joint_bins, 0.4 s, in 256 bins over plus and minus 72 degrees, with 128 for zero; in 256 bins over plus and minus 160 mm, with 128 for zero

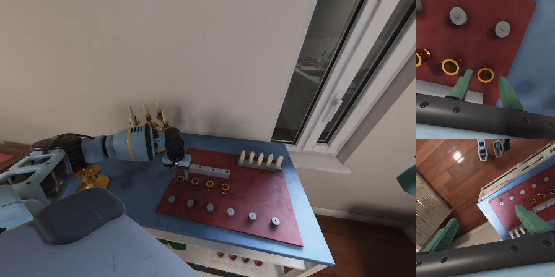R joints 139 34 -67 109 127 -115 88, 334 -147 480, 0 0 -100, 0 100 0, 110. L joints 83 64 -75 105 76 -83 59, 457 363 71, 0 -1 -100, -33 94 0, 51. Torso joints 450. Base. Head 30 36. Camera 164 44 589, 70 40 -59, 50 -87 0

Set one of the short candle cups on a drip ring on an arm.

128 128 128 128 128 128 128 255 124 126 126 125 123 132 128 117 128 128 128 128 128 128
